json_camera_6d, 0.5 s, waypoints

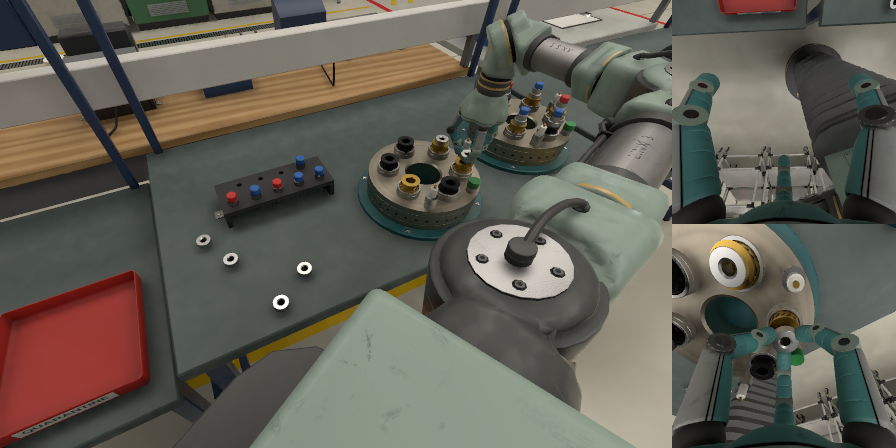R 304 -165 743, 0 66 75, 77 48 -41, 24, tips 0 -19 145, 19 11 146, -17 10 146. L -343 130 176, 0 66 75, 60 -60 53, 142, tips 0 82 147, 71 -41 147, -71 -41 147. Base. Head -53 49. Camera 583, 0 -66 -75
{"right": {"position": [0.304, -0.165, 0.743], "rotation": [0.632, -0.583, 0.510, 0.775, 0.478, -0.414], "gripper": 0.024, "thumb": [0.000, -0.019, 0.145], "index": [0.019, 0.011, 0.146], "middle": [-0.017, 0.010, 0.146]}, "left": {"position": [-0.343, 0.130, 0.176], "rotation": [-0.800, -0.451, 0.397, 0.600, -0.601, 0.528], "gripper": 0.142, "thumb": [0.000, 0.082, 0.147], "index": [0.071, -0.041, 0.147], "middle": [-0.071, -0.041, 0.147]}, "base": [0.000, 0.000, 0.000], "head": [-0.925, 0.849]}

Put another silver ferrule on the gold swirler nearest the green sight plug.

{"right": {"position": [0.303, -0.159, 0.751], "rotation": [0.736, -0.508, 0.447, 0.677, 0.554, -0.485], "gripper": 0.010, "thumb": [0.000, 0.008, 0.129], "index": [-0.018, -0.008, 0.117], "middle": [0.019, -0.010, 0.117]}, "left": {"position": [-0.343, 0.130, 0.176], "rotation": [-0.800, -0.451, 0.396, 0.600, -0.602, 0.527], "gripper": 0.142, "thumb": [0.000, 0.082, 0.147], "index": [0.071, -0.041, 0.147], "middle": [-0.071, -0.041, 0.147]}, "base": [0.000, 0.000, 0.001], "head": [-0.925, 0.849]}
